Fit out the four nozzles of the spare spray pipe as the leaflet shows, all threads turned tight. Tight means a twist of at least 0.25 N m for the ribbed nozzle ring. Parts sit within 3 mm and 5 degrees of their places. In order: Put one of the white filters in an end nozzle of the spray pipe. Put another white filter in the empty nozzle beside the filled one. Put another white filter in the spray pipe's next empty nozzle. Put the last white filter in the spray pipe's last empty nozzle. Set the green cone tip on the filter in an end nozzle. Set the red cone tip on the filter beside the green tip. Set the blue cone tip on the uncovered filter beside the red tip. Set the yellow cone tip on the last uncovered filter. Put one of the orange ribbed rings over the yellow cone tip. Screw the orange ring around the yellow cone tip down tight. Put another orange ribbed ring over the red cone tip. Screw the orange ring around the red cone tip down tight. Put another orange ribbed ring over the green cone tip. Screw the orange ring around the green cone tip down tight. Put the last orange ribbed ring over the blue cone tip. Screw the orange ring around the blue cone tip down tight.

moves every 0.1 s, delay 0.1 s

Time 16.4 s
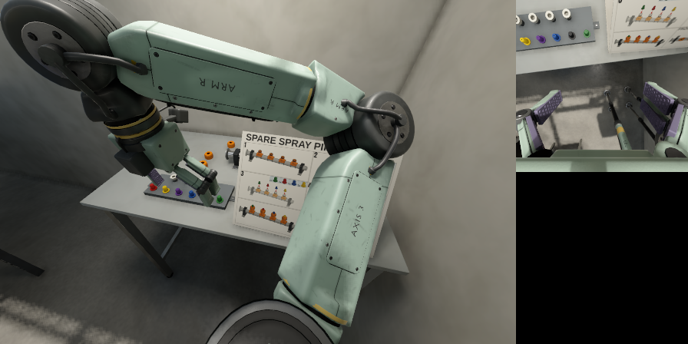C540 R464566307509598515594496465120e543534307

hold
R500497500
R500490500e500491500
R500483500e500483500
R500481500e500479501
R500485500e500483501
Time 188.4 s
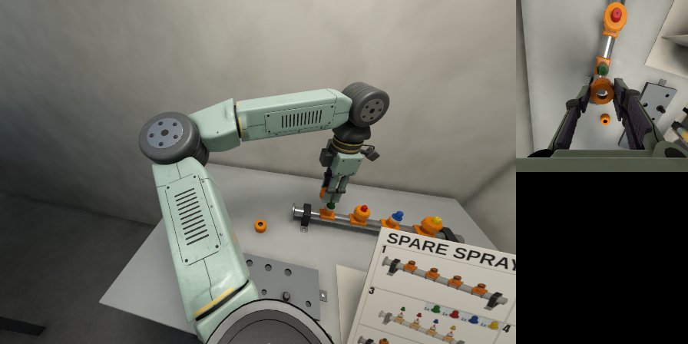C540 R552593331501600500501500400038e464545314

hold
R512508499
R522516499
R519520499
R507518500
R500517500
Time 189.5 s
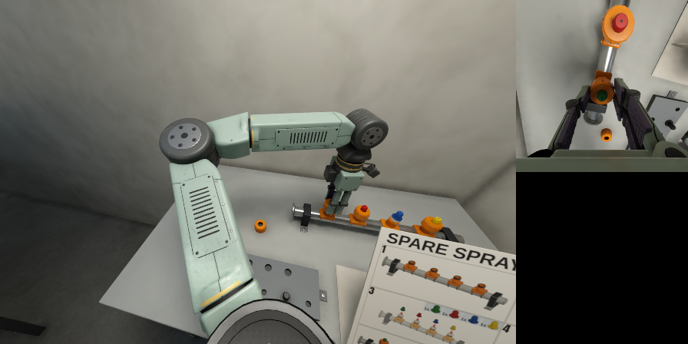C540 R558606331501600500496500400039e469550319

R501502499500554500500
R500502499500557500500
R500502499500558500500
R500502499500558500500
R501503499500557500500e501505502
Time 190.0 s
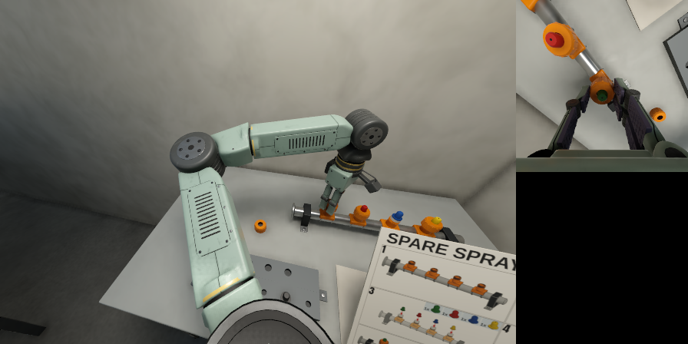C540 R558606331500600499416500445038e469559322

R501503499500557500500
R500503499500557500500e501503501
R500503499500557500500e500498499
R500503499500557500500
R500503500500558500500
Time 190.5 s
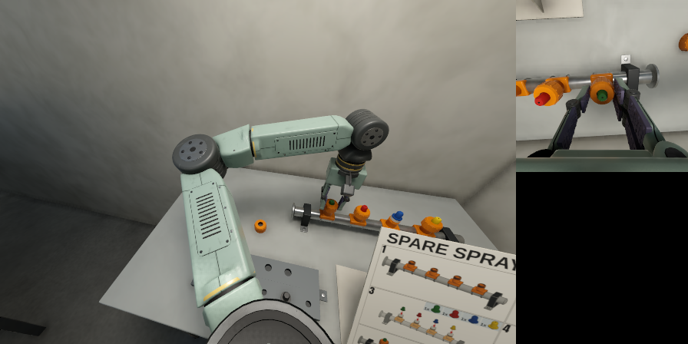C540 R558606331500600500409500540038e470560323

R501503500500558500500
R501503499500553500500
R501503500500535500500
hold
hold
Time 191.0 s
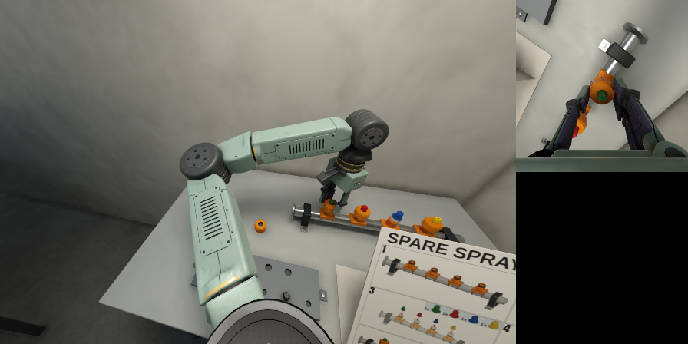C540 R558606331500600500466500594038e471567325

hold
R500502500500501500510
hold
R501502500500500500500
hold
R500500499500488500500e499492498
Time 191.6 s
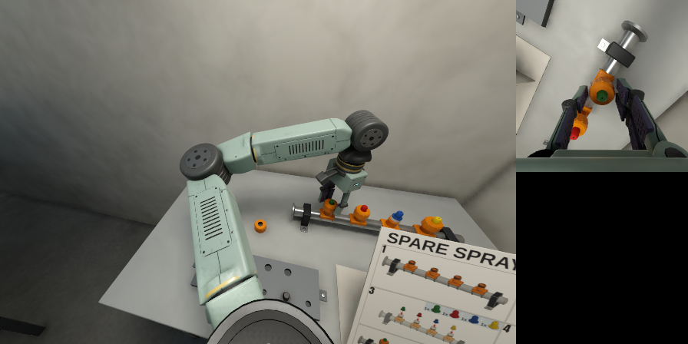C540 R558607331500600500467500594048e471567325

R500500500500467500500e495470491
R499500500500451500500
R499499500500446500500
R500500500500445500500
R500501500500443500500e498487495
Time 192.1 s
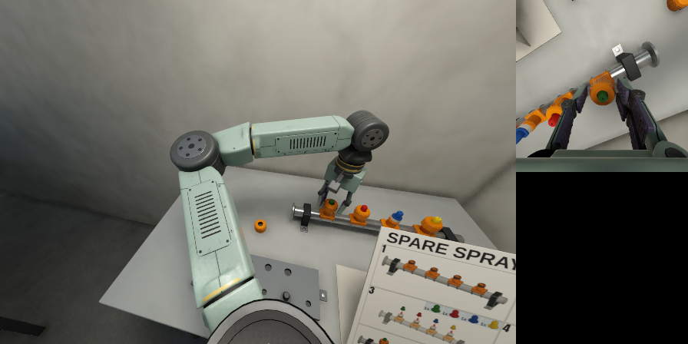C540 R558607331499600500420500561048e469557322

R500500500500444499500
R500500500500445499500
R500500500500445500500e500490496
R500500500500444500500e500503501
R500501500500444500500
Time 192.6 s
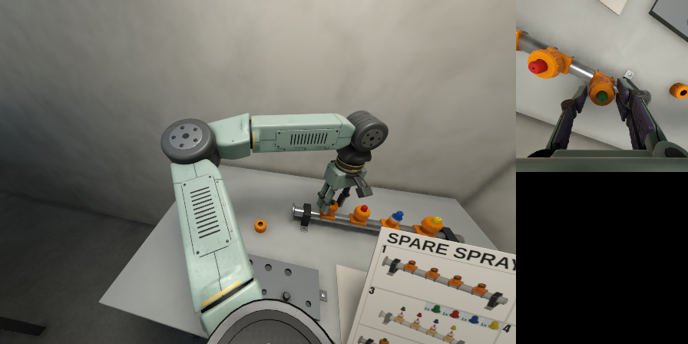C540 R558607331500600500406500466048e469550319

R500501500500444500500e500503501
R500499500500443500500e500500500
R501500500500444500500e500502501
R500500500500443500500e500500500
R500501500500445500500e499503501
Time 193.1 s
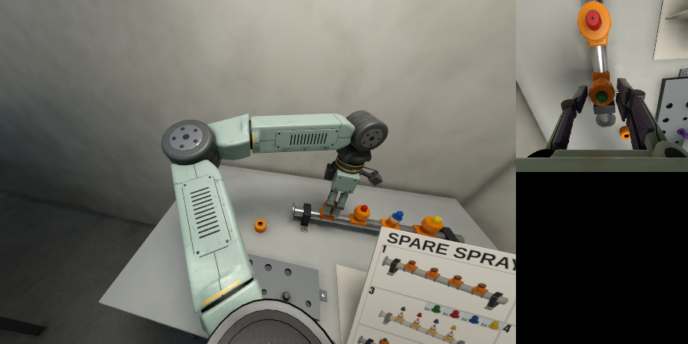C540 R558607331500600500477500403048e469551319

R500500500500445500500e499503501
R500500500500445500500e501497499
R500500500501445500500e500501500
R500500500501443500500
R500501500500445500500e500501501
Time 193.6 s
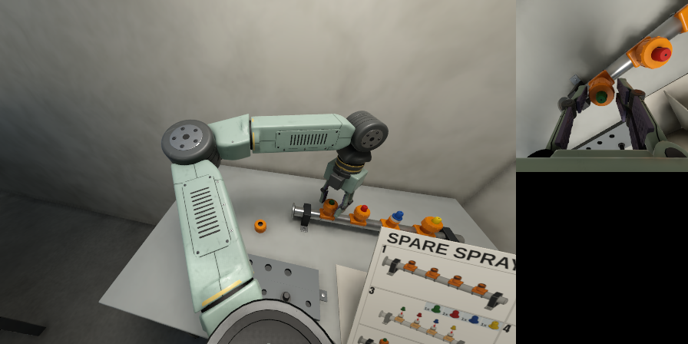C540 R558607331500600500569500428048e469551319

R500500500500444500500e500501501
R500501500500443500500e500507503
R500500500500443500500e500500500
R500500500500443500500e500499500
R500500500500443500500e500500500
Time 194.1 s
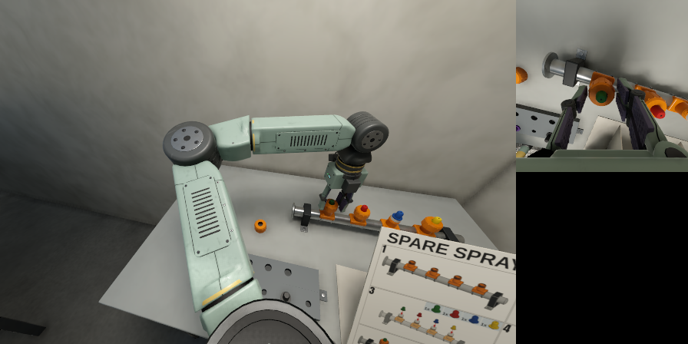C540 R558608331500600500599500517048e469552320

R500501500500444500500
R500500500500445500500
R500499500500456500500e500485494
R500500500500477500500
hold
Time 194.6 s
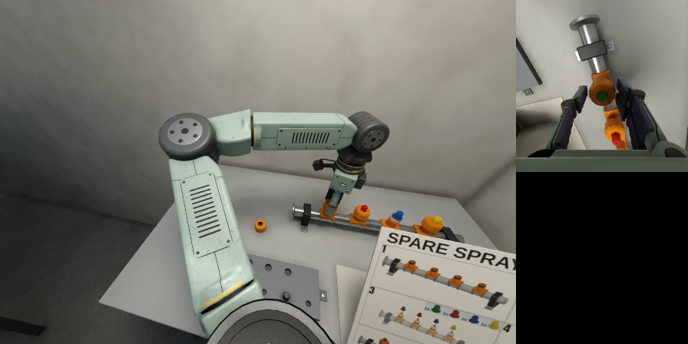C540 R558607331499600500544500590048e469547318

hold
R500500500500500500484
hold
R500500500
hold
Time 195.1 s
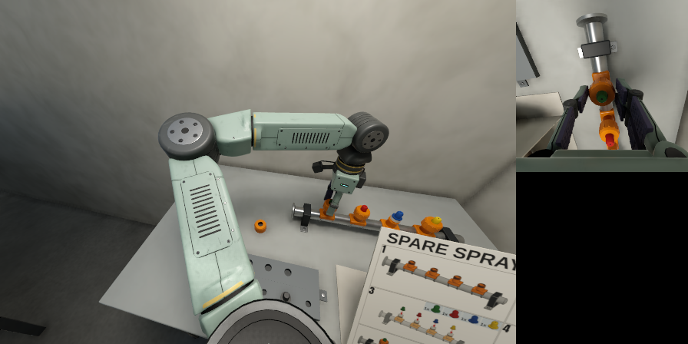C540 R558608331500600500538500593041e469547318

hold
hold
R500500500500512500500
R500500500500534500490
R500500500500551500500
